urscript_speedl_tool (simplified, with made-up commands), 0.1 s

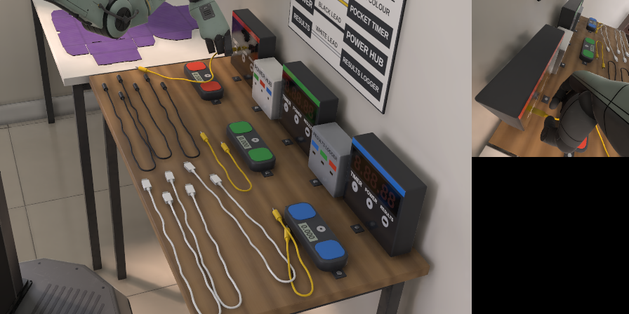R -2 851 1755, 20 92 33, 34 25 -91, 8, tips 21 36 129, 24 73 131, 8 53 79, -14 50 70. Base. Camera 1702, 2 57 82, 100 -4 0

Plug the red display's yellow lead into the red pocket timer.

speedl(in_tool([0.000, 0.000, 0.000, 0.00, 0.00, 0.00]), a=5)
rq_move(228)
set_thumb([0.001, 0.012, -0.004])
set_index([0.000, 0.000, 0.000])
set_middle([-0.005, -0.001, 0.025])
set_ring([0.005, -0.008, 0.020])
set_base([0.000, 0.000, 0.00])
